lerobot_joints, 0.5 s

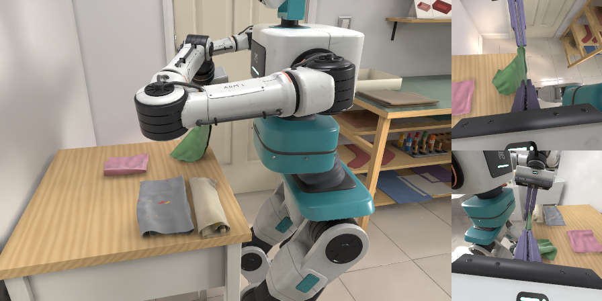R joints 61 93 -70 112 -27 80 -83, 286 -242 971, -22 88 -43, 97 14 -20, 2. L joints 84 13 -77 120 88 -71 28, 266 -129 947, -11 -53 -84, -97 -15 21, 3. Torso joints 302. Base. Camera 291 841 1270, -7 -91 -41, -100 8 0
{"right_j1.pos": 60.9, "right_j2.pos": 92.7, "right_j3.pos": -70.3, "right_j4.pos": 112.4, "right_j5.pos": -26.6, "right_j6.pos": 80.4, "right_j7.pos": -82.6, "right_grip.pos": 2, "left_j1.pos": 83.9, "left_j2.pos": 13.2, "left_j3.pos": -77.0, "left_j4.pos": 119.9, "left_j5.pos": 87.9, "left_j6.pos": -70.7, "left_j7.pos": 28.1, "left_grip.pos": 2, "t1.pos": 302.1, "forward.pos": 0.0, "left.pos": 0.0, "turn_left.pos": 0.0}

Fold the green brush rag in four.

{"right_j1.pos": 64.6, "right_j2.pos": 99.2, "right_j3.pos": -64.3, "right_j4.pos": 115.9, "right_j5.pos": -20.5, "right_j6.pos": 89.4, "right_j7.pos": -69.7, "right_grip.pos": 0, "left_j1.pos": 88.5, "left_j2.pos": 9.3, "left_j3.pos": -69.3, "left_j4.pos": 119.1, "left_j5.pos": 99.3, "left_j6.pos": -73.4, "left_j7.pos": 34.6, "left_grip.pos": 4, "t1.pos": 305.1, "forward.pos": 0.0, "left.pos": 0.0, "turn_left.pos": 0.0}
